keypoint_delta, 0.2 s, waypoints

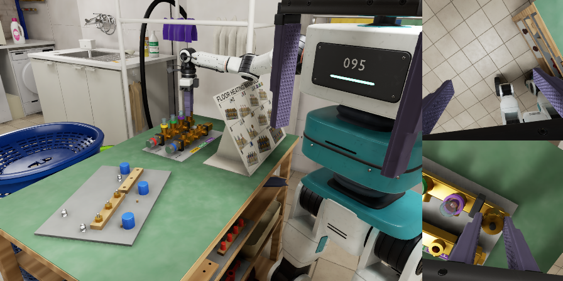R -99 440 1319, 0 100 0, 21 0 98, 33. L 125 121 288, 0 100 0, -55 0 83, 128. Base. Camera 1328, 0 41 91, 100 -1 0

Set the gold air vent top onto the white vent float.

R500501500498500490502500509 L500500500 B500500500
